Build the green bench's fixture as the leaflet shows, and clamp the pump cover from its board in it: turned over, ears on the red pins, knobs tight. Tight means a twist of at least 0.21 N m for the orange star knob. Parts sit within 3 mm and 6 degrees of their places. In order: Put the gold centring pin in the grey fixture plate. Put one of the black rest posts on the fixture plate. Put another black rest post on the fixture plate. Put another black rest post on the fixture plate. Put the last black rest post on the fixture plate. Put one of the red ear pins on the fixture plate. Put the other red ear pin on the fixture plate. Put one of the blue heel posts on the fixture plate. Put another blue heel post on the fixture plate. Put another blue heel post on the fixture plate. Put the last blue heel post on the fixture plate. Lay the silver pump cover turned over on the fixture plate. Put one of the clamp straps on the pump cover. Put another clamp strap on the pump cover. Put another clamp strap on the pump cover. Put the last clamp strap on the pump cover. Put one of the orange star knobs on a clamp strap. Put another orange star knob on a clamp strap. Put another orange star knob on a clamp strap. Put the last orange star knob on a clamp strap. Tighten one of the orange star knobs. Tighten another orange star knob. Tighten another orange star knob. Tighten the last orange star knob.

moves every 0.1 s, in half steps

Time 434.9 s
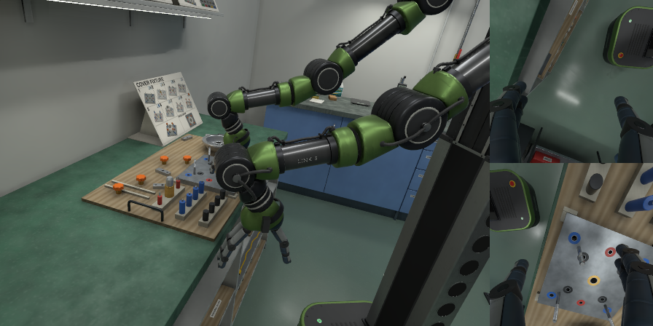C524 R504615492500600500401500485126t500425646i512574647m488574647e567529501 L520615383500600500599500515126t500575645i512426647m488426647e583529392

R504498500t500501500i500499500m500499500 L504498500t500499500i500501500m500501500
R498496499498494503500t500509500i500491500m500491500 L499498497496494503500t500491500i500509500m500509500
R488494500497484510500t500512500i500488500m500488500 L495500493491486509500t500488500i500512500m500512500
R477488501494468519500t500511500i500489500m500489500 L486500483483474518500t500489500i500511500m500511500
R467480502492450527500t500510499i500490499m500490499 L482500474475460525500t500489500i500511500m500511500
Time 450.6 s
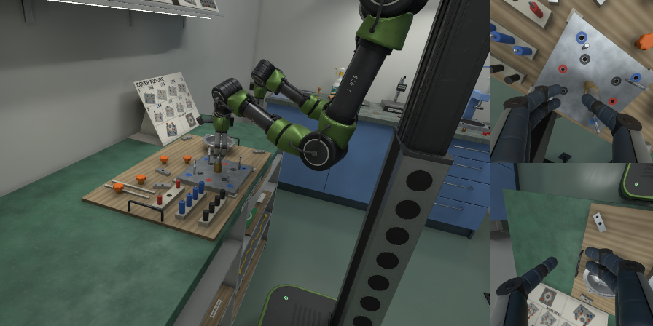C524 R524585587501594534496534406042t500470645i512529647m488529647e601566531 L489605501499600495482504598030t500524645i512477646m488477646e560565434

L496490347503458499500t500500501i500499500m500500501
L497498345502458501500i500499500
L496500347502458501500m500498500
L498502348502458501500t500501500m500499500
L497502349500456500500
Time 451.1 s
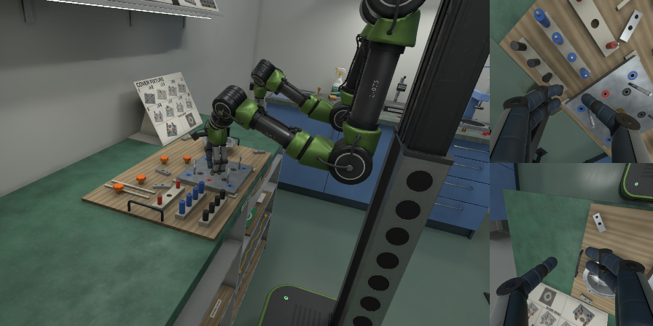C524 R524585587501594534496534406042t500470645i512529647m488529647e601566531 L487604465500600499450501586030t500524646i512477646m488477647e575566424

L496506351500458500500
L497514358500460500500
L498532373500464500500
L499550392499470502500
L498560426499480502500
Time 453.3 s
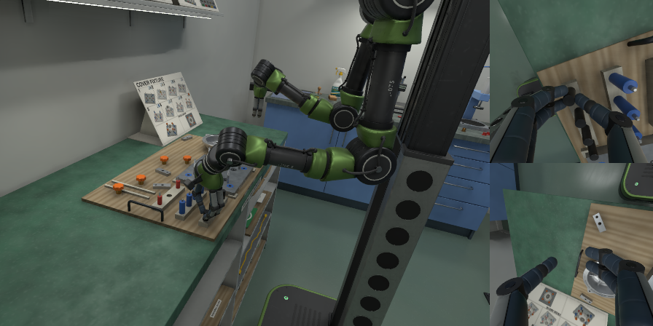C524 R524585587501594534496534406042t500470645i512529647m488529647e601566531 L487622434500600500426500567009t500513644i512487645m488487646e587566425

L503496499t500497499i500502500m500504499
L503480499t500492497i500506498m500509497
L503456499t500486494i500510496m500512495
L503422504500502500500i500510496
L503400511500508500500t500487494i500510496m500512495
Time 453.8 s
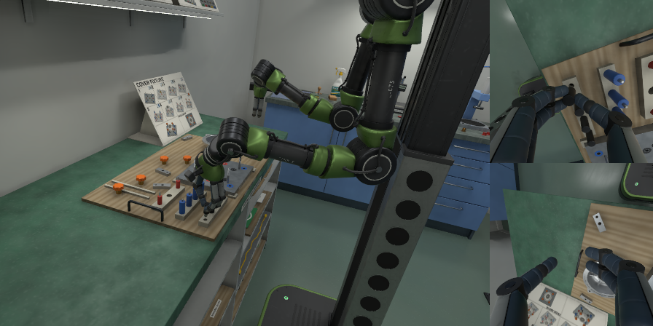C524 R524585587501594534496534406042t500470645i512529647m488529647e601566531 L487614434500600500426500567007t500512644i512487645m488488646e587565425

L507404541500532500500
L514426574500558500500
L517456601501578498500
L520480612501586498500
L519494614501588498500
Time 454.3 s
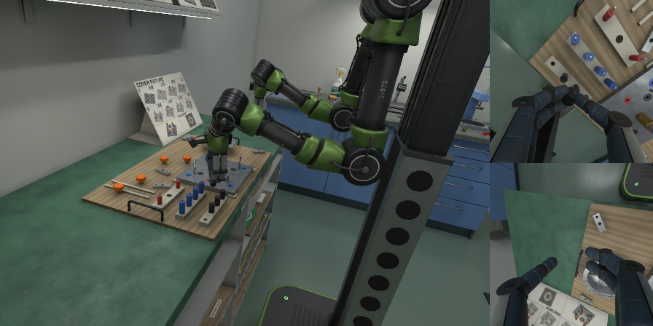C524 R524585587501594534496534406042t500470645i512529647m488529647e601566531 L490602451500600499464500593007t500512644i512487645m488488646e580566424

L521500615501590498500
L520500616501590498500
L520498616503590499500
L520498616503588499500
L521500615503588499500
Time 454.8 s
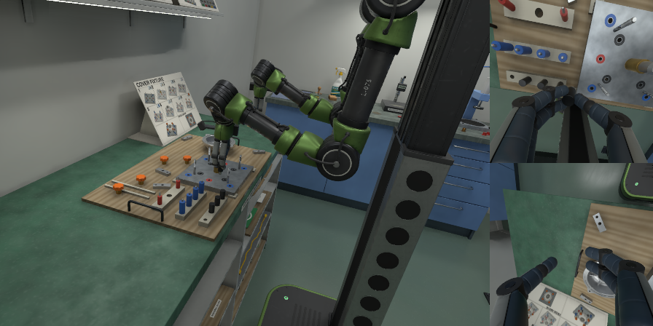C524 R524585587501594534496534406042t500470645i512529647m488529647e601566531 L494602476500600499529501596007t500512644i512487645m488488646e568566427

L521506615501588498500
L519516609501584498500
L517540589501568498500
L513564562503548499500
L509574533503526499500
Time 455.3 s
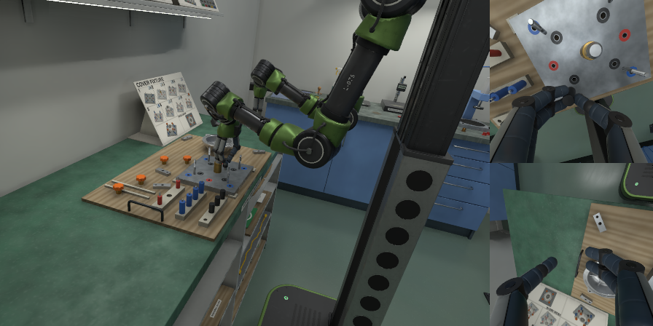C524 R524585587501594534496534406042t500470645i512529647m488529647e601566531 L497610496500600499572500569007t500512644i512487645m488488646e556564436

L505566512
L502542501
L501520498500500500500
hold
hold
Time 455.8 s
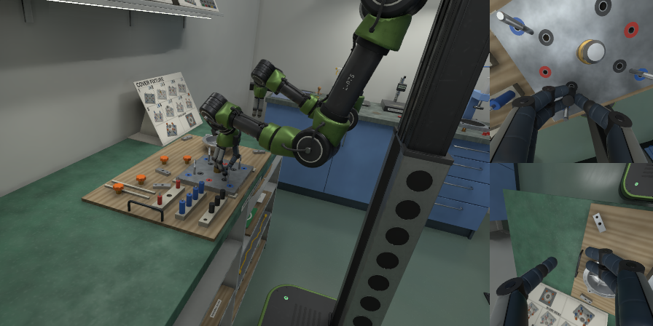C524 R524585587501594534496534406042t500470645i512529647m488529647e602566531 L497617496500600500574500567007t500512644i512487645m488488646e555564437

hold
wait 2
L504500500495500502500
L507500504485500506500
L508502507482500508500
L506506506
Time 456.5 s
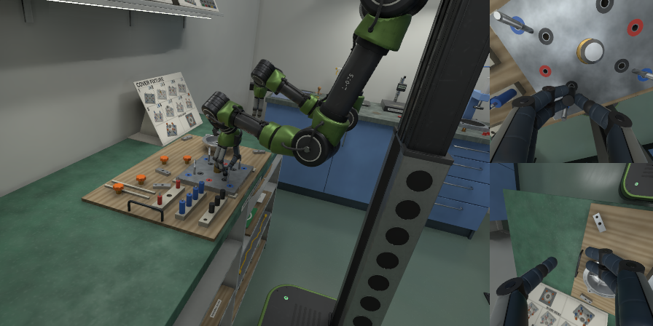C524 R524585587501594534496534406042t500470645i512529647m488529647e601566531 L498617497498600493574506567007t500512644i512487645m488488646e555564438

L503510502494500503500
L503512499
L501512498
L501512498
L503514499t500488495i500511496m500513494
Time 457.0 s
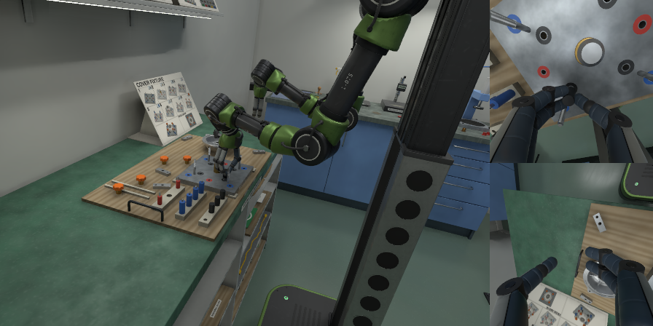C524 R524585587501594534496534406042t500470645i512529647m488529647e601566531 L498619497497599491574509567007t500511644i512487645m488488646e555564438

L503514499
L503510499
hold
hold
hold
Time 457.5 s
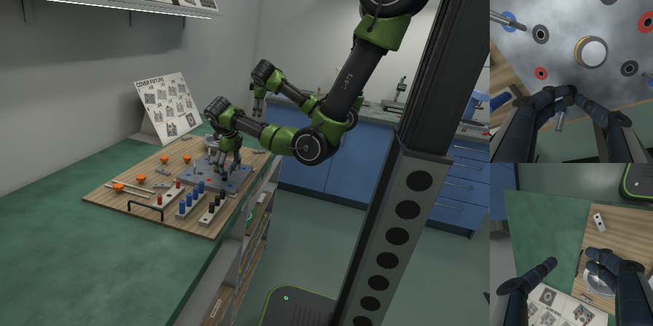C524 R524585587501594534496534406042t500470645i512529647m488529647e601566531 L498622497497599491574509567007t500512644i512488645m488488646e555564438

Lt500491496i500508497m500509496
Lt500497499i500503499m500503499
Lt500501500i500499500m500499500
Lt500502500i500498500m500498500
Lt500503500i500497500m500497500
Lt500504500i500496500m500496500
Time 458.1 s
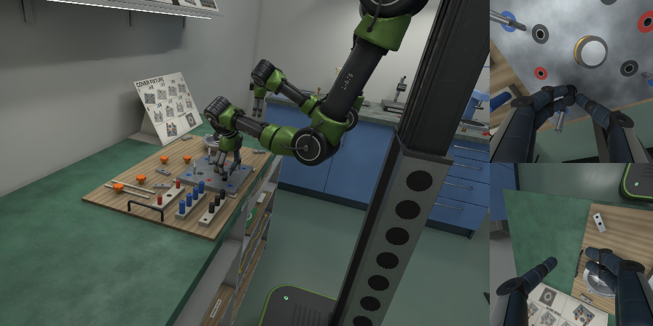C524 R524585587501594534496534406042t500470645i512529647m488529647e601566531 L498622497497600491574509567011t500514644i512486645m488486646e555564438

hold
Lt500502500
Lt500502500m500498500
Lt500502501i500498501m500498500
L501496498t500503501
L501478498i500498501
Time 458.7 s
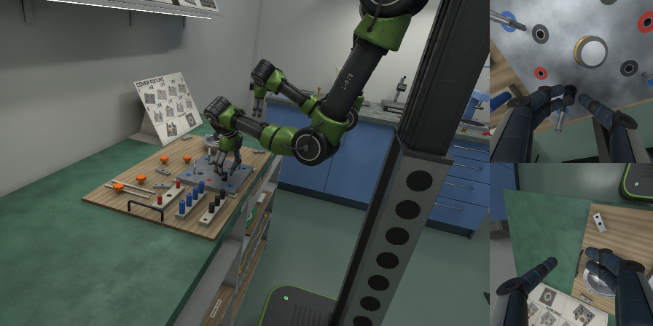C524 R524585587501594534496534406042t500470645i512529647m488529647e601566531 L498622497497600491574509567021t500519645i512482646m488481646e555564438

L500456496m500499500
L498428478502488501500
L495414456503474499500t500504500i500496500m500496500
L491430417504452500500
L486458385504434500500
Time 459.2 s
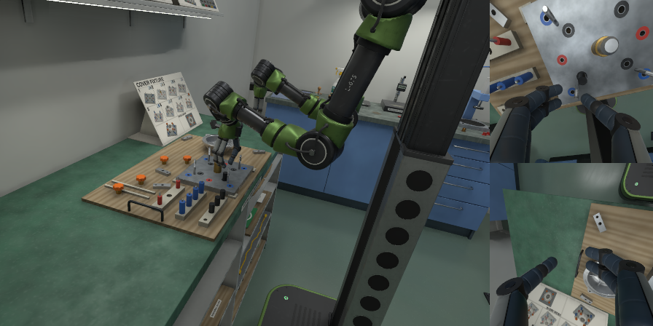C524 R524585587501594534496534406042t500470645i512529647m488529647e601566531 L496608489498600492561507579028t500523645i512478646m488478646e558565435

L484484365506420501500
L483496358506416501500
L483502358508416502500
L482508360506416501500
L483520367505420503500
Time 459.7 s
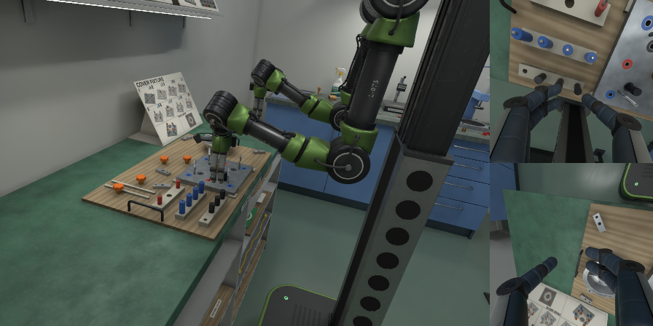C524 R524585587501594534496534406042t500470645i512529647m488529647e601566531 L492607459501600498504502600030t500524645i512477646m488477646e573566425

L485532379503428502500
L490544412503446502500
L494546444501466503500
L498536474499484502500
hold
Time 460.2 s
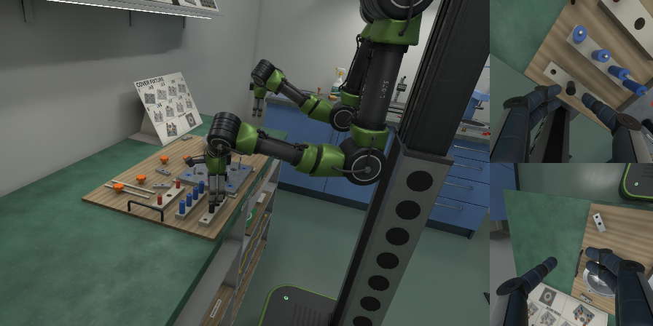C524 R524585587501594534496534406042t500470645i512529647m488529647e601566531 L490615444500600501473500596030t500524645i512477646m488477646e581566424

hold
hold
hold
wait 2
L503512499
L502526501t500497500i500504500m500503500
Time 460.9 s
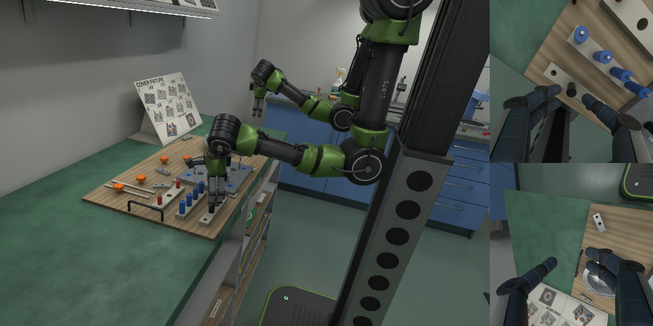C524 R524585587501594534496534406042t500470645i512529647m488529647e601566531 L490617444500600500473500596030t500524645i512477646m488477646e581566424

L503536499t500489500i500511500m500511500
L502534501t500497499i500503499m500502499
L503524499t500499500i500502500m500501500
Lt500496500i500504500m500504500
L503502499t500497501i500504501m500503501
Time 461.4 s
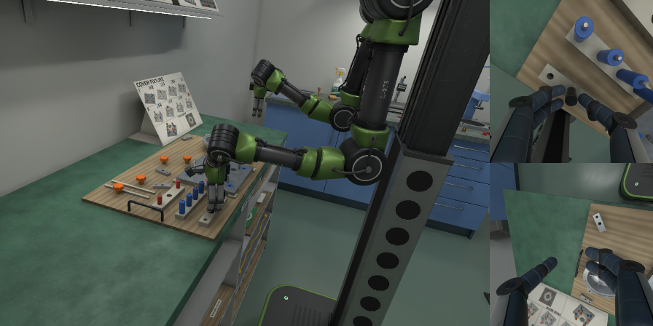C524 R524585587501594534496534406042t500470645i512529647m488529647e601566531 L490622444500600500473500596017t500517645i512484647m488483646e581566424

Lt500496500
Lt500499500i500501500
L503496499t500493497i500505498m500505498
L503480499t500487494i500509495m500509496
L503456499t500485493i500512495m500511495
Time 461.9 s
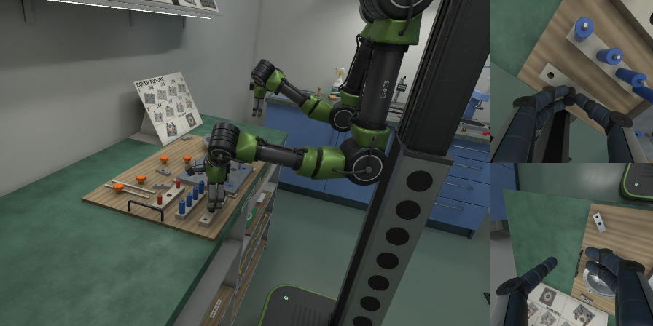C524 R524585587501594534496534406042t500470645i512529647m488529647e601566531 L491621444500600500473500596008t500512644i512488646m488487645e582566424

L502422501t500490495i500509496m500508497
L500398509499502502500t500489496i500510496m500509497
L495394545500512500500t500488495i500512495m500510496
L491410589500524500500
L487440630500534500500
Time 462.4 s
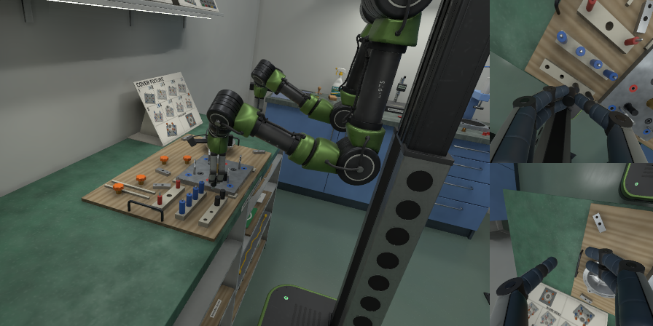C524 R524585587501594534496534406042t500470645i512529647m488529647e601566531 L490601453500600500481500598007t500512644i512488646m488487645e577566424

L485466650500540500500
L485486659501542498500
L486494661501544498500
L486498661503544499500
L486498661502544501500
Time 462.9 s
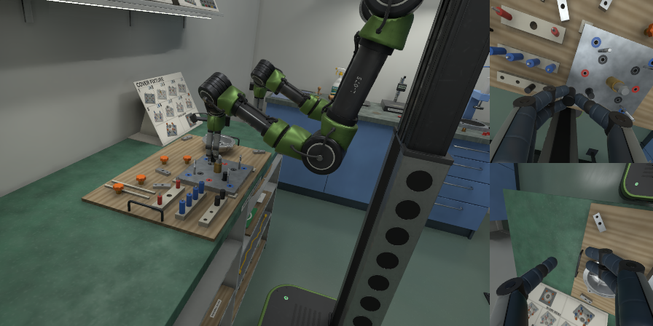C524 R524585587501594534496534406042t500470645i512529647m488529647e601566531 L486599487500600499512501599007t500512644i512488646m488487645e560565431

L486500661502544501500
L486504657502542501500
L485518645503540499500
L487536630503534499500
L491560603503528499500
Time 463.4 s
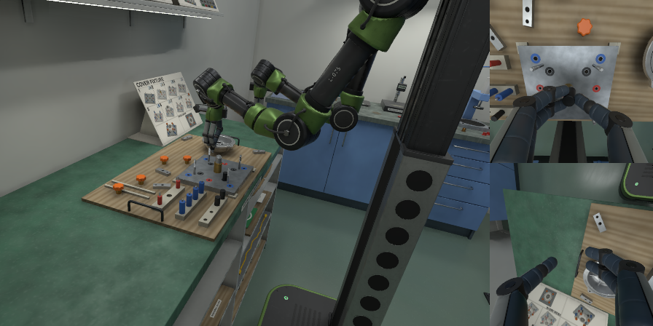C524 R524585587501594534496534406042t500470645i512529647m488529647e602566531 L482603519500600499540501592007t500512644i512488646m488487645e543558448

L493574574502520501500
L497578542502512501500
L498566520
L502544505
hold
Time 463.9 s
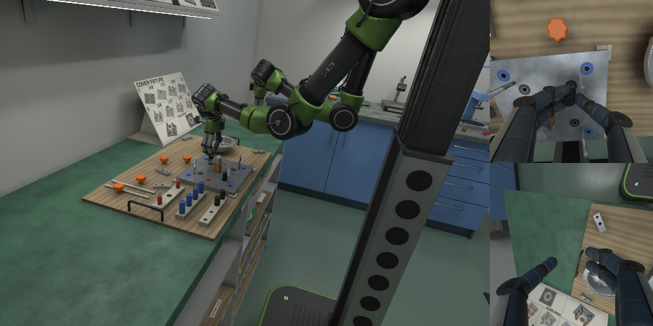C524 R524585587501594534496534406042t500470645i512529647m488529647e602566531 L482616527500600499547501588007t500512644i512488646m488487645e539554455

hold
L501500498502502501500
hold
hold
hold
L501498498498500499500
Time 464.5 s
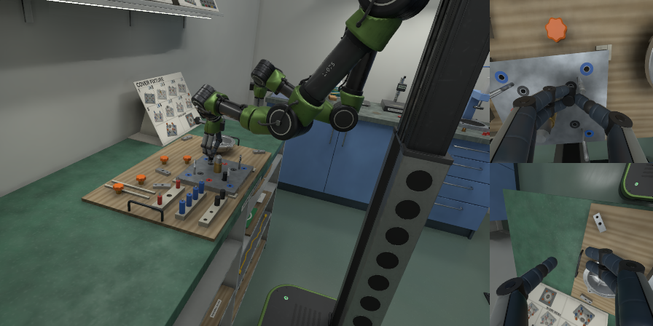C524 R524585587501594534496534406042t500470645i512529647m488529647e602566531 L482617527500600500547500588007t500512644i512488646m488487645e539554455

L501500503488500498500
L499500506480500495500
L501504507480500495500
L501506503
L503508499
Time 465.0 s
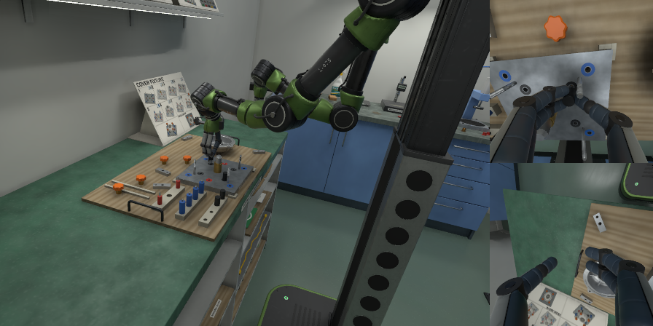C524 R524585587501594534496534406042t500470645i512529647m488529647e602566531 L481618528502599489548508588007t500512644i512488646m488487645e535551460

L502508497
L501508498
L501510498
L501510498
L501510498
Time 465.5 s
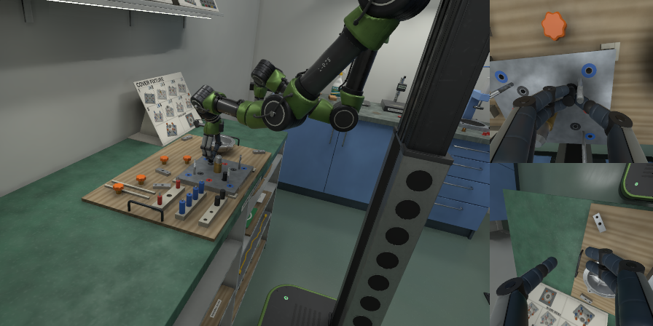C524 R524585587501594534496534406042t500470645i512529647m488529647e602566531 L481620528502599489547508588007t500512644i512488645m488487645e535550460

L501510498
L501508498
L501506498
hold
hold
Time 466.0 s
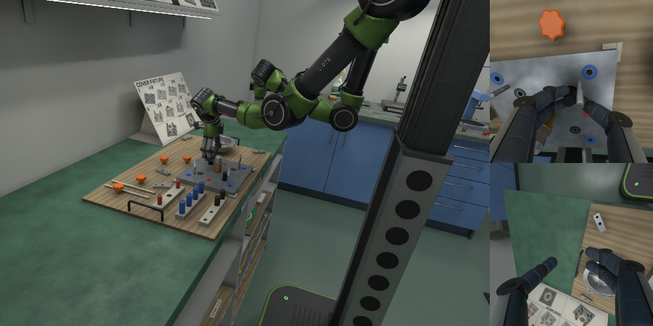C524 R524585587501594534496534406042t500470645i512529647m488529647e602566531 L481622528502599489547508588007t500512644i512488645m488487645e534550460

hold
L501500498t500491497i500509497m500508497
Lt500497499i500503499m500503499
Lt500501500i500499500m500499500
Lt500502500i500498500m500498500
Lt500503500i500497500m500496500
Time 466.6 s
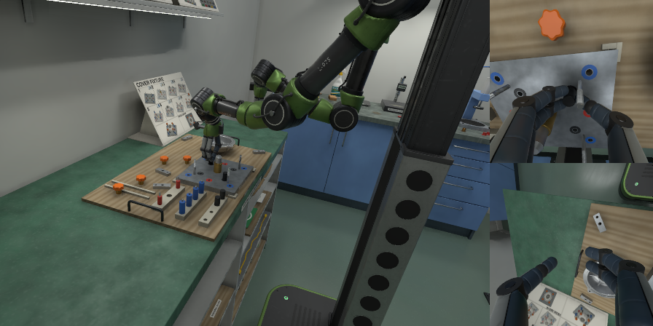C524 R524585587501594534496534406042t500470645i512529647m488529647e602566531 L481622528502599489547508588010t500514644i512487646m488486645e534550460

Lt500503500i500497500
Li500497500m500497500
hold
hold
Lt500502500i500498500
L503496499t500503501i500497501m500499501
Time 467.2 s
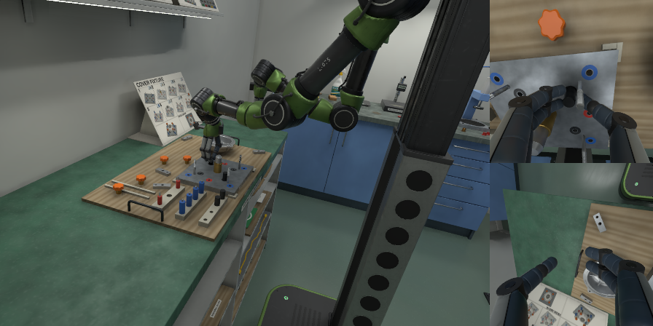C524 R524585587501594534496534406042t500470645i512529647m488529647e602566531 L481622528502599489547508588018t500517644i512483646m488482645e534550460

L501480498t500503501m500498501
L502458497t500503501
L503426486500496500500i500498500
L508406470502492501500t500504500i500496500m500496500
L513414432502480501500
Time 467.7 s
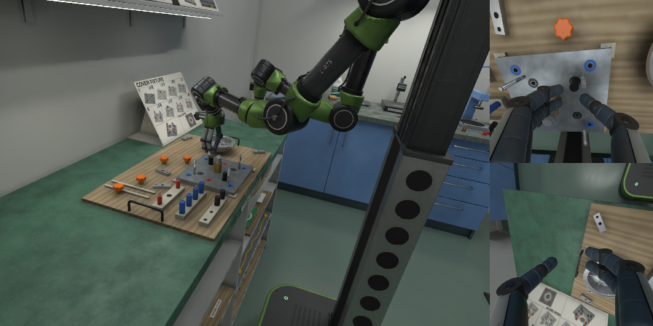C524 R524585587501594534496534406042t500470645i512529647m488529647e602566531 L482610525502599490545508589025t500522645i512479646m488479646e536552458

L520438394503468502500t500503500
L524468362503458502500
L526486352505456503500
L527496348505456503500
L527500350504456505500
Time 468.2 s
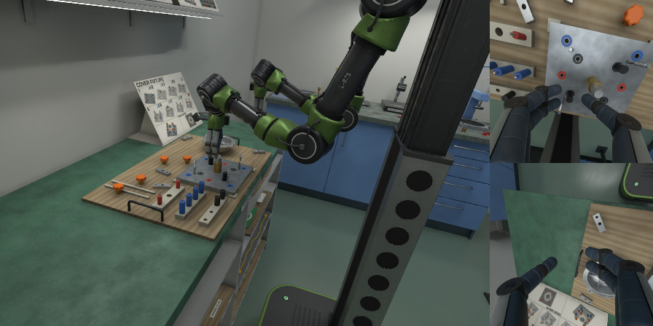C524 R524585587501594534496534406042t500470645i512529647m488529647e602566531 L486604497502600495517505598029t500524645i512477647m488477646e552563439

L527500350503454504500
L526502352503454504500
L525506356503456502500
L526516363503460502500
L522534379503464502500
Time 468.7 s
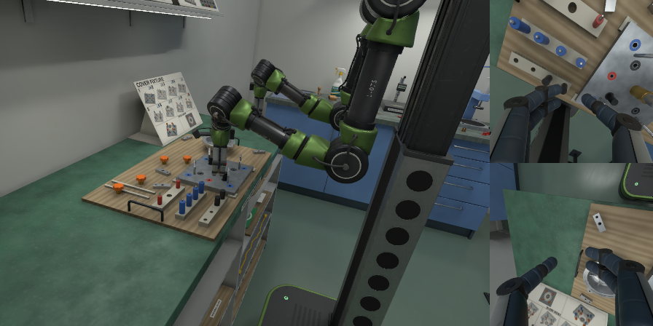C524 R524585587501594534496534406042t500470645i512529647m488529647e601566531 L491605466501600499484501599029t500524645i512477647m488477646e573566425

L518550398503470504500
L514558430501478503500
L509556459
L504538484
hold
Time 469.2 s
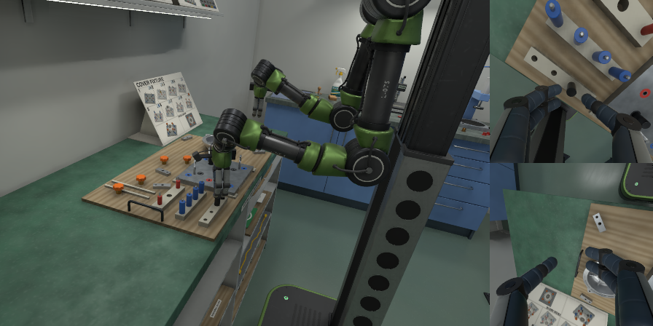C524 R524585587501594534496534406042t500470645i512529647m488529647e601566531 L493615454500600500473500596029t500524645i512477647m488477646e583566423

hold
hold
hold
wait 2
L503512499
L504526500t500497500i500504500m500503500
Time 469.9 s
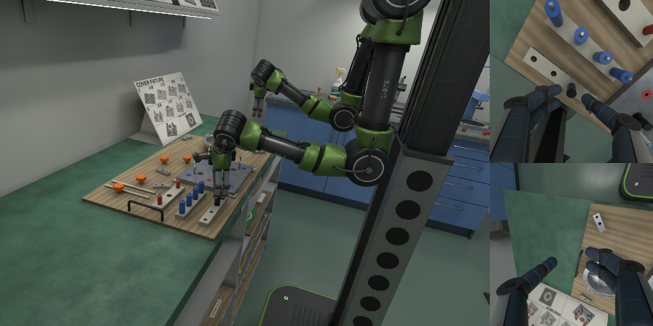C524 R524585587501594534496534406042t500470645i512529647m488529647e601566531 L493617454500600500473500596029t500524645i512477647m488477646e583566423

L504536500t500489500i500511500m500511500
L504534500t500497499i500503499m500503499
L504522500t500499500i500502500m500502500
L504510500500498500500t500496500i500504500m500504500
L503502499t500497501i500504501m500503501
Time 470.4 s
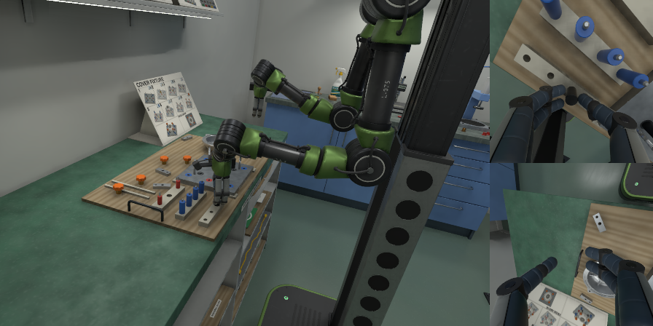C524 R524585587501594534496534406042t500470645i512529647m488529647e601566531 L494622455500600500472500596016t500517645i512484647m488484646e584566423

Li500505500m500504500
Lt500499499i500502499m500501499
L501496498t500493497i500505498m500505498
L503480499t500487494i500509496m500509496
L503458499t500493497i500505497m500505498
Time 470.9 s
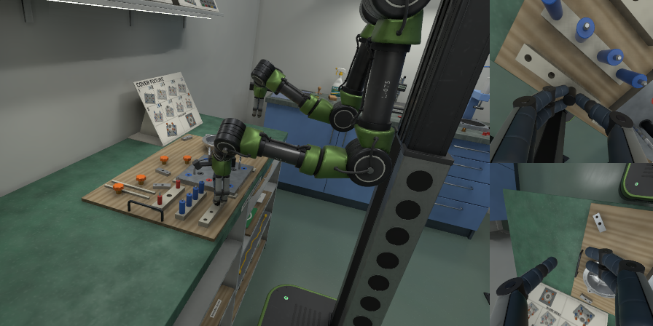C524 R524585587501594534496534406042t500470645i512529647m488529647e601566531 L494621455500600500472500596008t500513644i512488646m488488645e584566423

L502426501t500493497i500507497m500505498
L502404508500502500500i500508497m500505498
L507396541500508500500t500491497i500509497m500507498
L514406581500516500500t500490496i500510496m500508497
L521434619500522500500t500488495i500511495m500509496
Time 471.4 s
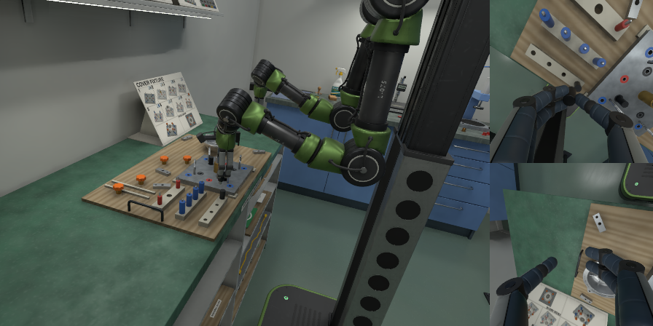C524 R524585587501594534496534406042t500470645i512529647m488529647e601566531 L495602463500600500477500597008t500513644i512488646m488488645e581566422

L524462642500526500500
L525486652501528498500t500488495i500512495m500510496
L525496656501530498500
L526502654503530499500
L526506650503528499500
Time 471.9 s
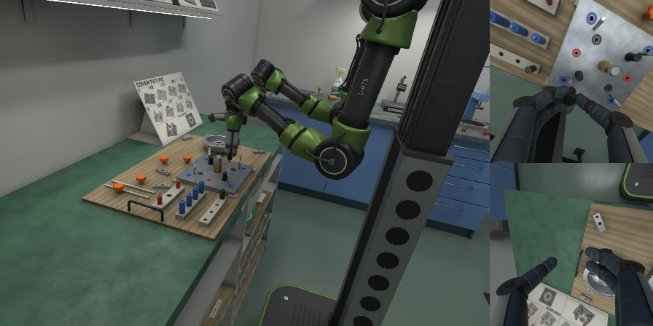C524 R524585587501594534496534406042t500470645i512529647m488529647e601566531 L500599495500600499498501600007t500513644i512488645m488489645e569566428

L524520637503526499500
L521538622503522499500
L516560594502518501500
L512576569502512501500
L508576539502508501500
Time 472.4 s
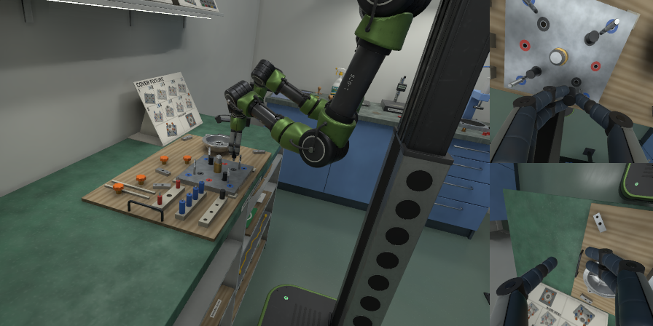C524 R524585587501594534496534406042t500470645i512529647m488529647e601566531 L504608517500600499512501599007t500513644i512488645m488489645e561565438

L505566519
L503542504
hold
L501506498
hold
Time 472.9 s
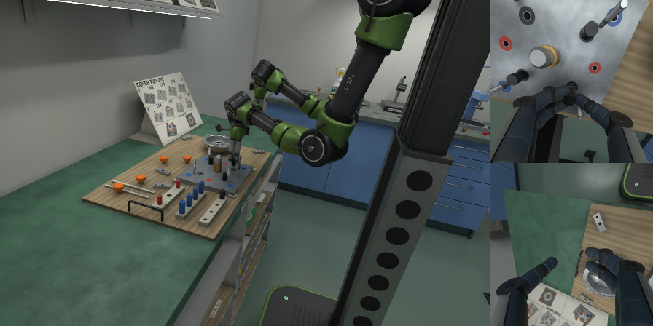C524 R524585587501594534496534406042t500470645i512529647m488529647e601566531 L504617519500600500514500599007t500513644i512488645m488489645e560565438

L501500498
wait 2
L502498501497500498500
L502500505488500493500
L501502507485500489500
L500506504
